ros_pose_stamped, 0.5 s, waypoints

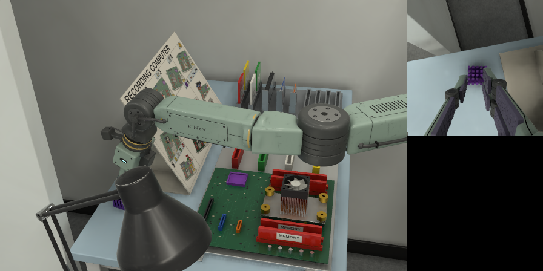R 973 162 69, 36 -8 -93, -20 -98 1, 26. Base. Camera 509 1024 809, 24 -81 -54, -97 -25 -5
pose: {position: {x: 0.9726, y: 0.1625, z: 0.0691}, orientation: {x: 0.977, y: -0.098, z: 0.186, w: 0.022}}
gripper: {position: 0.0258}
base: {forward: 0.0000, left: 0.0000, turn_left: 0.000}

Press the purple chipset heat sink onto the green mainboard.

pose: {position: {x: 0.9812, y: 0.1569, z: 0.0628}, orientation: {x: 0.977, y: -0.098, z: 0.189, w: 0.017}}
gripper: {position: 0.0578}
base: {forward: 0.0001, left: -0.0001, turn_left: 0.000}
